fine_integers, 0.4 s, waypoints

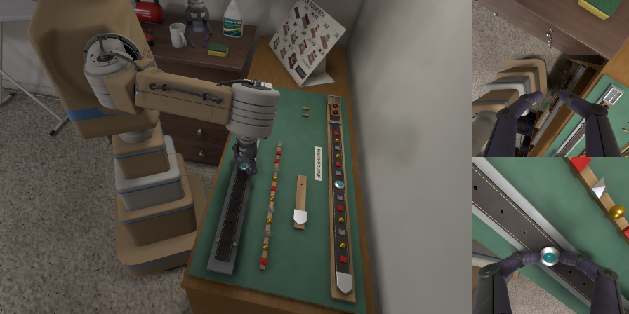R 336 -286 30, 0 0 -100, 23 -97 0, 26, tips 0 -23 129, 0 20 130. L 308 236 213, 0 0 -100, 100 1 0, 25, tips 0 21 146, 0 -20 147. Base. Camera 102 -813 757, 23 61 -76, 95 -31 4
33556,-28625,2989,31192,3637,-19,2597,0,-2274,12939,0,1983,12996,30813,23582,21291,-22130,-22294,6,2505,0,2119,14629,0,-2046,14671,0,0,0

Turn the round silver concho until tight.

33423,-28606,2967,30081,-9092,77,1087,0,-1534,12618,0,834,12502,30809,23578,21293,-22122,-22286,-6,2486,0,2127,14628,0,-2036,14702,1,0,3
